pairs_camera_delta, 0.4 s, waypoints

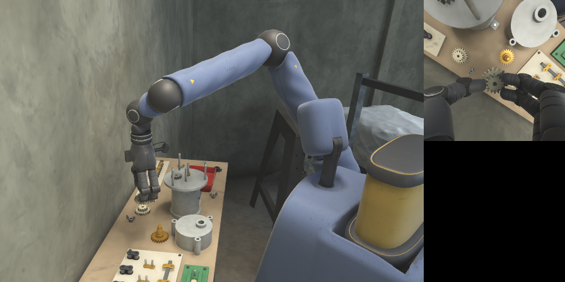R -209 164 1027, -4 92 38, 47 36 -81, 25, tips 0 -26 159, 15 22 160, -15 21 160. Base. Camera 695, 4 -92 -38

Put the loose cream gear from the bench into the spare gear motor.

position x=+80 y=-109 z=+33 rotation rx=+0.6 ry=-11.2 rz=-5.1 grip=-15 thumb thumb_x=+0 thumb_y=+5 thumb_z=-2 index index_x=+0 index_y=-5 index_z=-2 middle middle_x=+0 middle_y=-3 middle_z=-1 | base forward=+0 left=+0 turn_left=+0.0
